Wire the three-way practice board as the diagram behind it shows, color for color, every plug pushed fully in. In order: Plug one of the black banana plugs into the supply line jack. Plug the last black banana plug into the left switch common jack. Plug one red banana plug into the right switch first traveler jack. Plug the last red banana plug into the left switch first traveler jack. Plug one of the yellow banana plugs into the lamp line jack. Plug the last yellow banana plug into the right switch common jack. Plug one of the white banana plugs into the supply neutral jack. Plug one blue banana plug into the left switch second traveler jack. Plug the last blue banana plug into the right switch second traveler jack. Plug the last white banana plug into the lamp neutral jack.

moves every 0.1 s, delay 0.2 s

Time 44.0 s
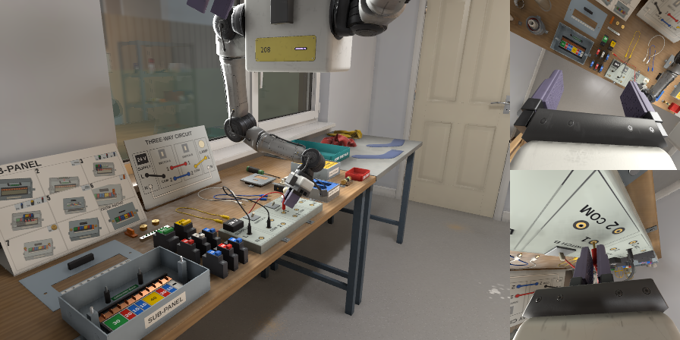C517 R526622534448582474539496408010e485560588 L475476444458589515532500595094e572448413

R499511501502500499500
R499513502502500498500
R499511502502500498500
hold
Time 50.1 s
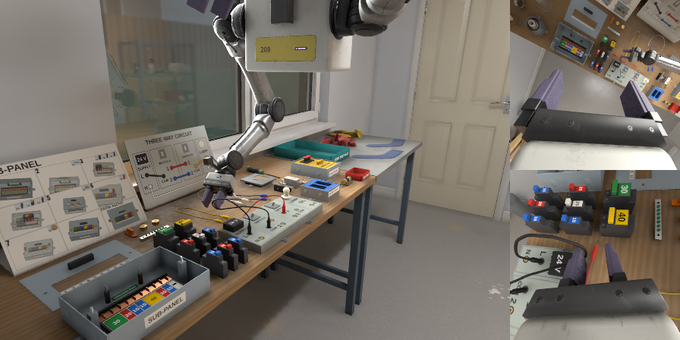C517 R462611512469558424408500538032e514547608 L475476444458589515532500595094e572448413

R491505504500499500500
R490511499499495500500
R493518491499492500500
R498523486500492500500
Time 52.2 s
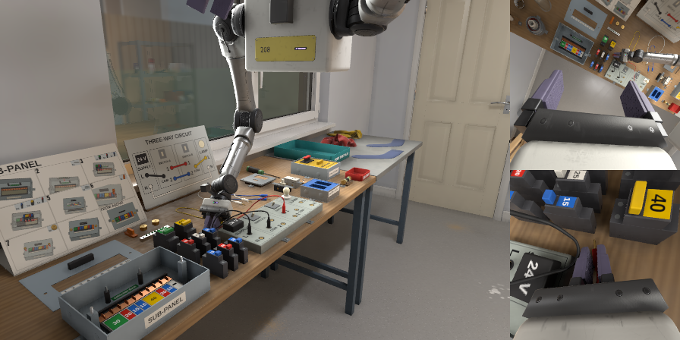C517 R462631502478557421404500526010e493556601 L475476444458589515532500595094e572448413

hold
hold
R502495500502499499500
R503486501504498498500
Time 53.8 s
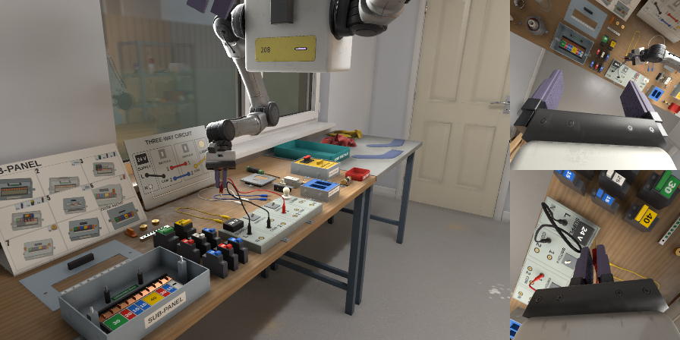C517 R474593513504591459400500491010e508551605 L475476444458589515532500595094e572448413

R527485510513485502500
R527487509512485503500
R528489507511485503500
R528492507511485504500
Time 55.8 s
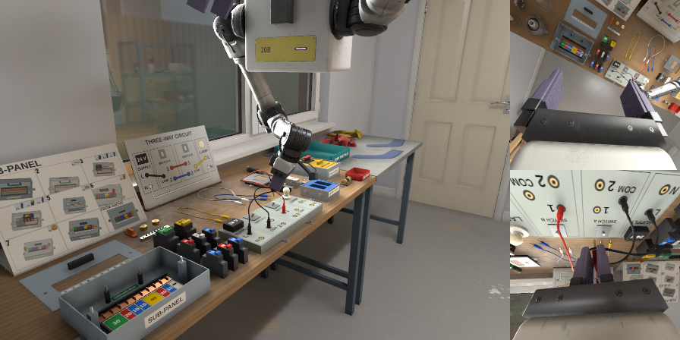C517 R516601519462592513469501405010e514553592 L475476444458589515532500595094e572448413

R500520498501483508500
R499520498501484508500
R499519498501487507500
R500516498500491504500
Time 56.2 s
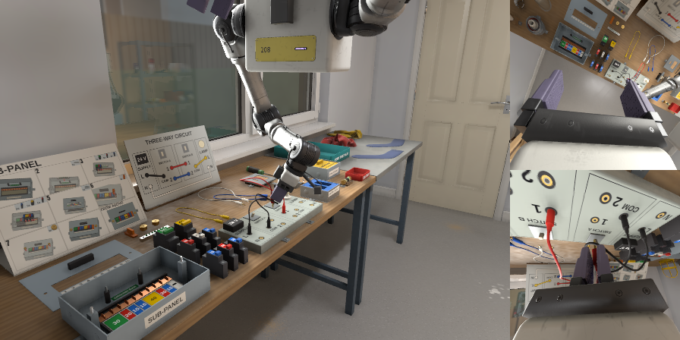C517 R515611518448586504493501400010e509555590 L475476444458589515532500595094e572448413

R500511499500495502500
R500507500
hold
hold
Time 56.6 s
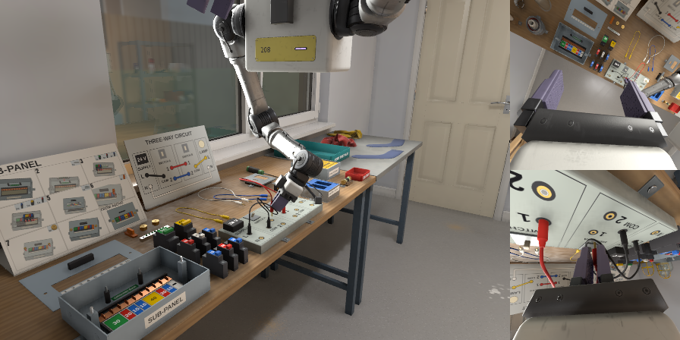C517 R515617517443582498505502400010e507556589 L475476444458589515532500595094e572448413

R500500501
hold
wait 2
R500502500499500502500
R500505500498500503500
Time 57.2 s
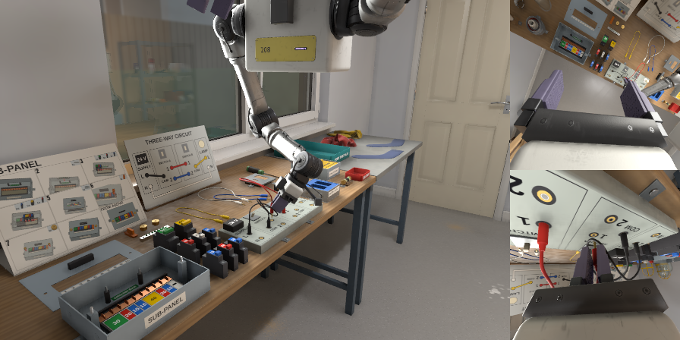C517 R515617518443582499505502400010e507556589 L475476444458589515532500595094e572448413

R500507500
R499507500
R499508500e496502496
R500509500
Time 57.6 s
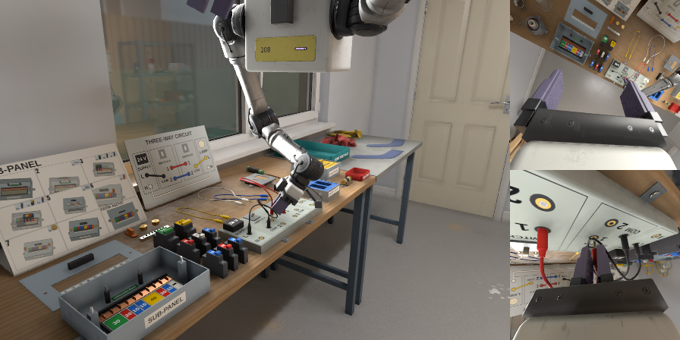C517 R515620518441581497505500400010e507556588 L475476444458589515532500595094e572448413

R500510500
R500512501501499499500
R500512501501499498500
R500514502501500497500
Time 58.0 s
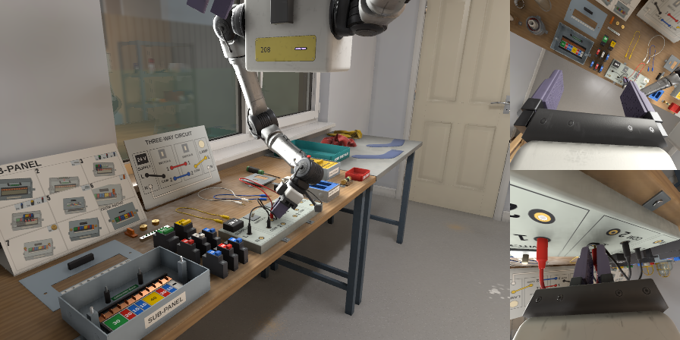C517 R515623518440580497505500400010e506557586 L475476444458589515532500595094e572448413

R500512502501500497500
hold
hold
R500505501500500498500
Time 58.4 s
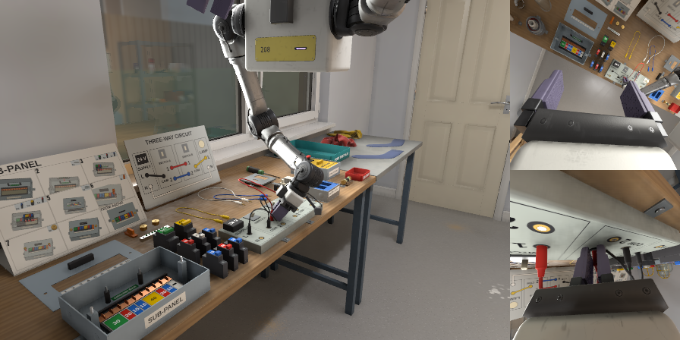C517 R515624518441580498505501400010e507557585 L475476444458589515532500595094e572448413

R500500500500500500510
R500500500500500500509
hold
hold
R500499500
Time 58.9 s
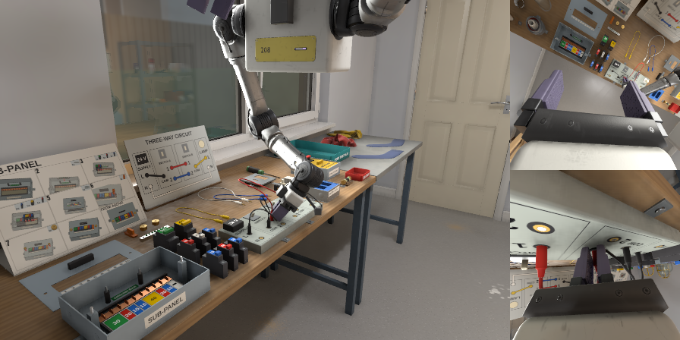C517 R515624518440580498505501400010e507557585 L475476444458589515532500595094e572448413

hold
R500500500500500500513
R503498500
R506493500
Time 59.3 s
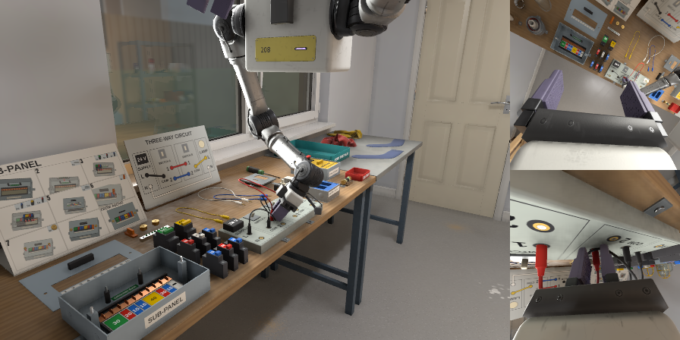C517 R515624518441580498505501400019e507557585 L475476444458589515532500595094e572448413

R510483500500500498500
R511473501500501496500
R508465502500503491500e504496515
R503461504500504487500e501496519
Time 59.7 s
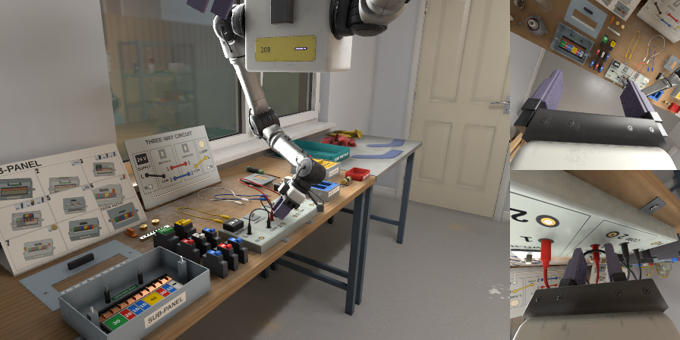C517 R518619518442582498505501400032e509556588 L475476444458589515532500595094e572448413

R496461506500504484500e499495521
R491463508500505482500e498494522
R484467510499506481500e495494523
R479471513499506482500
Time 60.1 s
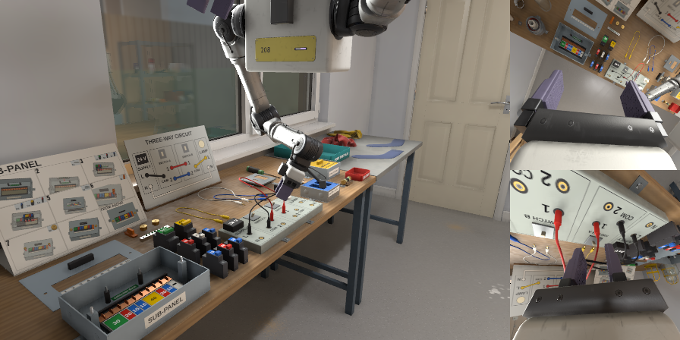C517 R519602520461592500499500400032e509553597 L475476444458589515532500595094e572448413

R473477516499505482500
R470483517498505482500
R467489518498505482500
R466493517498505482500e479496521
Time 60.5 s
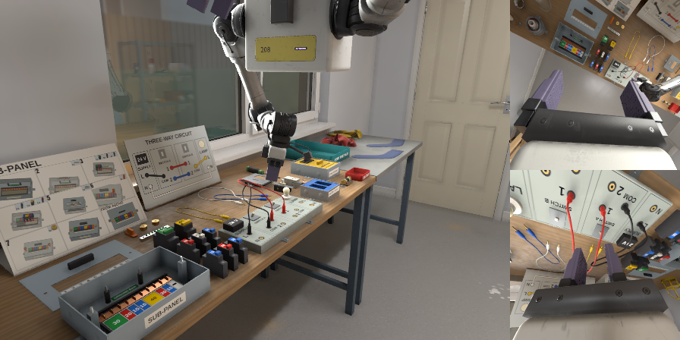C517 R509590525488599501491500400032e505551607 L475476444458589515532500595094e572448413

R464498516497505482500e477497520
R463502515496505482500e478496518
R465506514497505482500e479496515
R466510513497505482500e478496512
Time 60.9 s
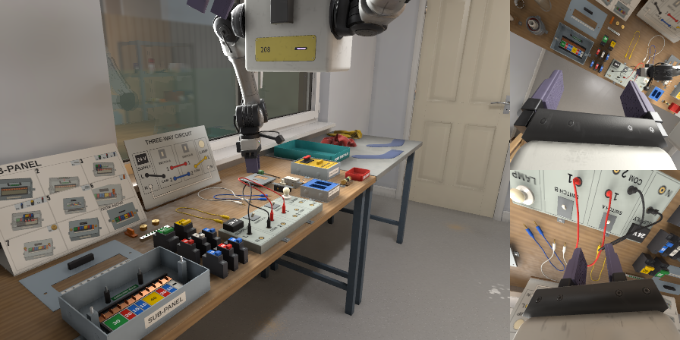C517 R493588533516599497483499401032e495549616 L475476444458589515532500595094e572448413

R467515511496506482500
R468519508495506482500
R471524505494505482500
R474528503494505482500
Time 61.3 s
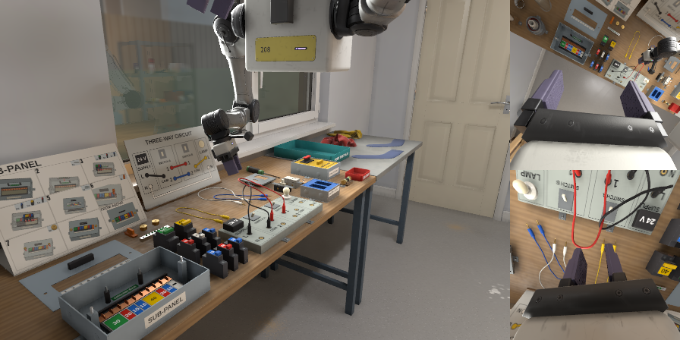C517 R478593538541590489475500403032e486548620 L475476444458589515532500595094e572448413

R480532501494505482500
R485534500494505483500
R490535499494505484500
R494534499494505485500
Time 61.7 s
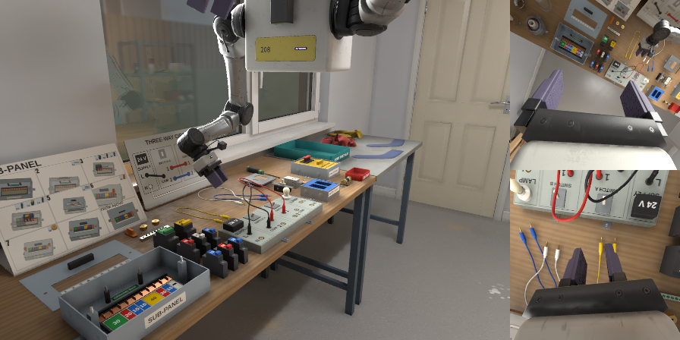C517 R468606539563574478467499405032e480551615 L475476444458589515532500595094e572448413

R498527498495504489500
R500517499497502493500
R500508500499501497500
hold
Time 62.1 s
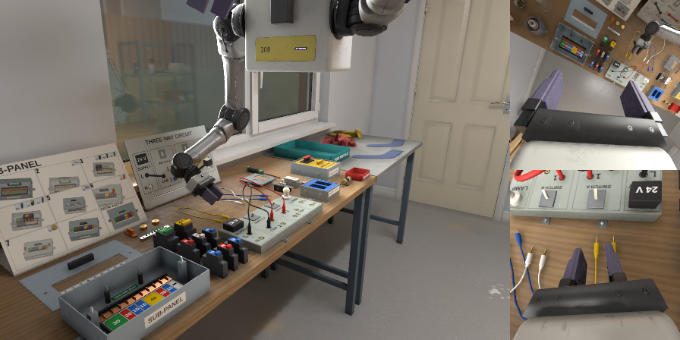C517 R466619538575558468461499408032e477554608 L475476444458589515532500595094e572448413

hold
hold
R505506499501503500490
R510512498501506500500
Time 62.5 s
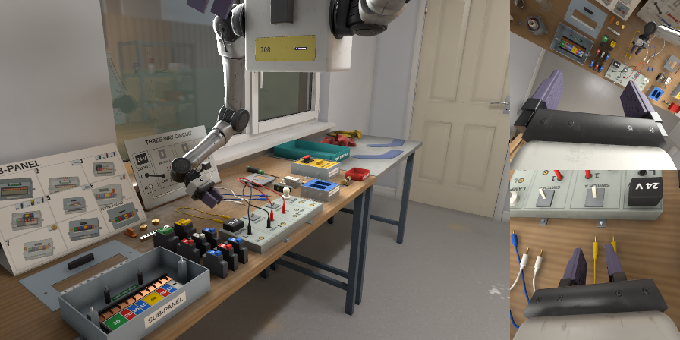C517 R466620538575557467461499408032e477554608 L475476444458589515532500595094e572448413

R515517497501507500500
R515519497501507500500
R511517497500505500500
R506514498
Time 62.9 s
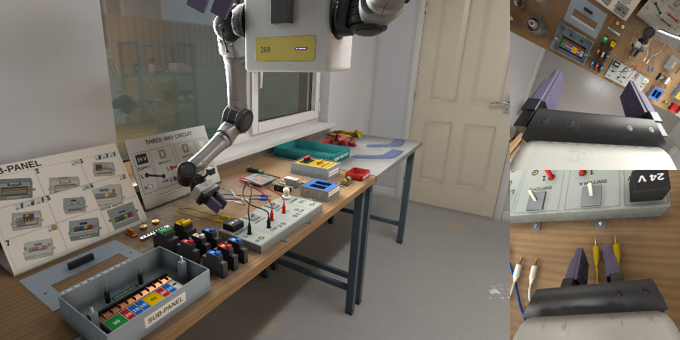C517 R471627537572557461452501412022e483555606 L475476444458589515532500595094e572448413

R501509499
R500505499
hold
R500502500501500500478
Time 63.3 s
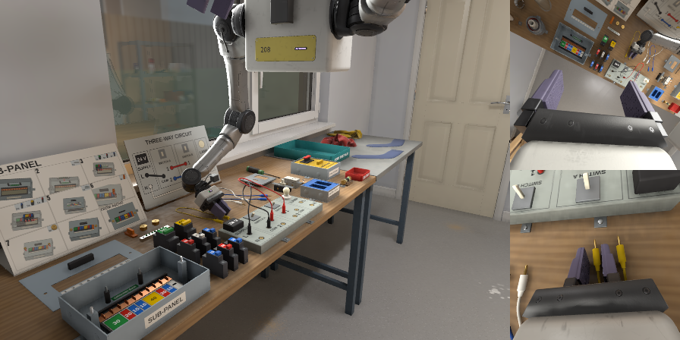C517 R472631537571557459450500413022e483556604 L475476444458589515532500595094e572448413

hold
hold
hold
hold
hold
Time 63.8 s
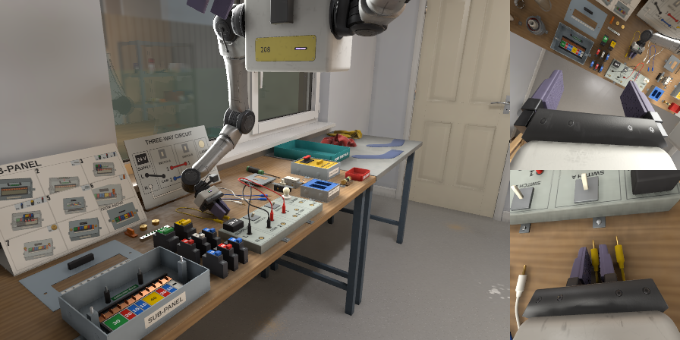C517 R472631536571557459450500413011e483556604 L475476444458589515532500595094e572448413

hold
hold
R502495506502499501500
R502487509502497503500
R501475513503494506500
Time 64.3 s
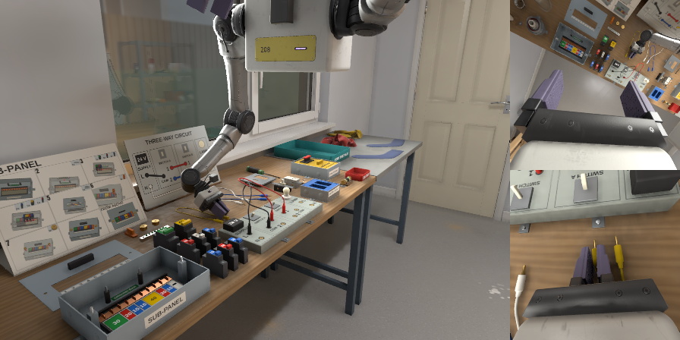C517 R472631536571557459450500413010e483556605 L475476444458589515532500595094e572448413

R501466517505491509500
R504464522505489511500e505484531
R507465525505488512500
R511467527505488513500
